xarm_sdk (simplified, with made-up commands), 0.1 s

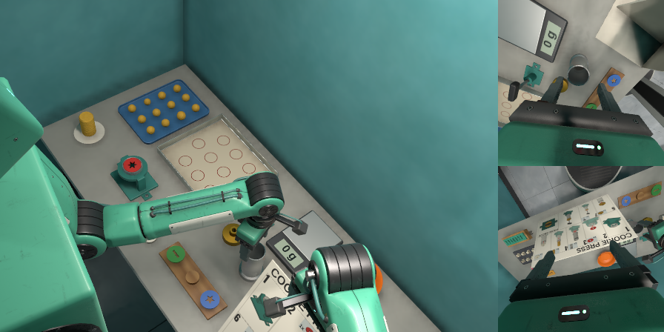R 459 -202 397, 0 0 -100, 0 100 0, 110. L 534 81 149, 0 -1 -100, -89 -46 1, 68. Base. Camera 131 -398 1281, 35 48 -80, 87 -48 9
right.set_servo_cartesian([458.9, -201.5, 397.1, 179.9, -0.1, -180.0])
right.set_gripper_position(850)
left.set_servo_cartesian([533.9, 81.0, 149.2, 179.7, -0.2, -62.8])
left.set_gripper_position(528)
base.move(0.0, 0.0, 0.0)

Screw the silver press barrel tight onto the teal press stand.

right.set_servo_cartesian([459.0, -201.4, 397.1, 180.0, -0.1, -180.0])
left.set_servo_cartesian([536.8, 80.6, 142.4, 179.7, -0.2, -62.8])
base.move(0.0, -0.1, 0.0)
